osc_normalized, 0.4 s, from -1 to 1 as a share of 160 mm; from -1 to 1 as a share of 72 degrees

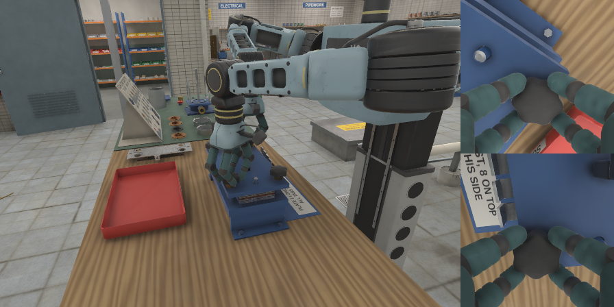R 350 -108 991, 0 0 -100, 99 -10 0, 16, tips 20 -16 129, 19 17 129, -19 18 130, -19 -19 130. L 469 108 991, 0 0 -100, 84 55 0, 15, tips 20 16 128, 19 -16 129, -19 -18 130, -19 19 130. Base. Camera 603 631 1291, -23 -88 -41, -96 26 -3

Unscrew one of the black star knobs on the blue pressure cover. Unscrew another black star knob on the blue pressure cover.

[-0.004, -0.004, 0.002, 0.003, 0.006, 0.662, 0.98, 0.001, -0.035, 0.018, 0.000, 0.045, 0.032, 0.000, 0.044, 0.038, 0.000, -0.048, 0.043, 0.003, -0.005, 0.002, 0.001, -0.001, 0.661, 0.99, 0.000, 0.000, 0.000, 0.000, 0.000, 0.000, 0.000, -0.008, 0.003, 0.000, 0.000, 0.000, 0.000, 0.000, 0.000]
